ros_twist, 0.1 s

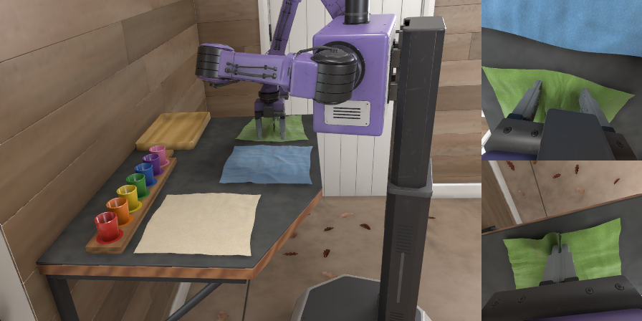R 363 -282 13, 1 0 -100, -98 -19 0, 3. L 329 -104 13, 0 0 -100, 98 18 0, 68. Base. Camera -89 1148 540, 36 -83 -42, -93 -36 -8

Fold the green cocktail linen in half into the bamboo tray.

right_twist: {linear: {x: 0.000, y: 0.000, z: 0.000}, angular: {x: 0.00, y: 0.00, z: 0.00}}
right_gripper: {position: 0.003}
left_twist: {linear: {x: 0.000, y: 0.001, z: 0.008}, angular: {x: -0.02, y: 0.02, z: 0.00}}
left_gripper: {position: 0.060}
cmd_vel: {linear: {x: 0.000, y: 0.000}, angular: {z: 0.00}}
